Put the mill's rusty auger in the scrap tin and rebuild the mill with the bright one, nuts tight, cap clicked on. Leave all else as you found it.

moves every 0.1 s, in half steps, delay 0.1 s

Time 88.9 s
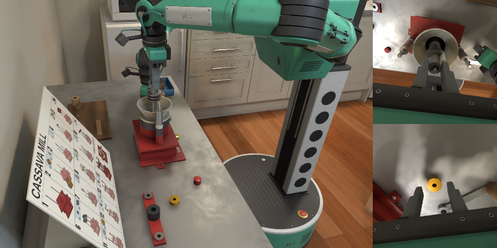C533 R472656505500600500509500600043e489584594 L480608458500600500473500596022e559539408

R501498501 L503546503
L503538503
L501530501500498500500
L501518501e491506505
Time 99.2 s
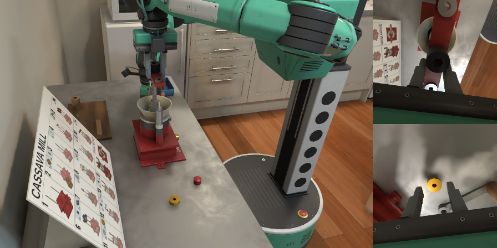C533 R472656505500600500510500600043e489584594 L481596453500600500596500528030e562542405

hold
hold
hold
L500506503
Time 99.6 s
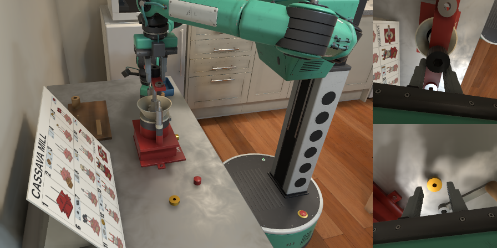C533 R472656505500600500510500600043e489584594 L482597453500600500596500528030e563542405

L500516503
L501522501
L503522503
L503522503
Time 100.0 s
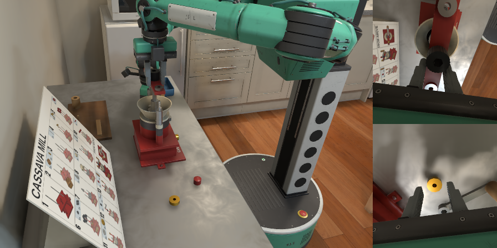C533 R472656505500600500510500600043e489584594 L481601453500600500596500528030e562544404

L503520503
L503510503
hold
hold
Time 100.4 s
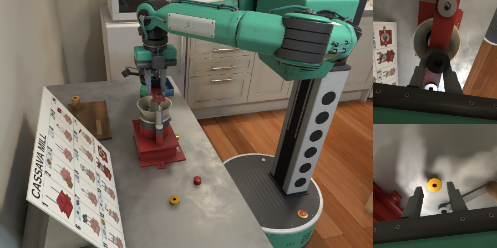C533 R472656505500600500510500600043e489584594 L482605453500600500596500528030e562546404

L503496503
L501500501
L501504501
L501506501
L503506503
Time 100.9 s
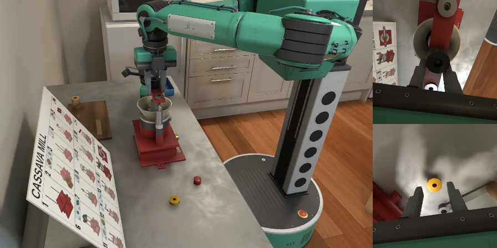C533 R472656505500600500510500600043e489584594 L482607453500600500596500528030e562547404

L503506503
L503506503
L501506504
L500506503
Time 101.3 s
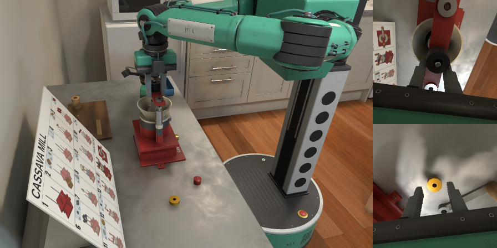C533 R472656505500600500510500600043e489584594 L482609453500600500596500528030e562548404

L501506501
L503506503
L503506503
L501506501e496498504
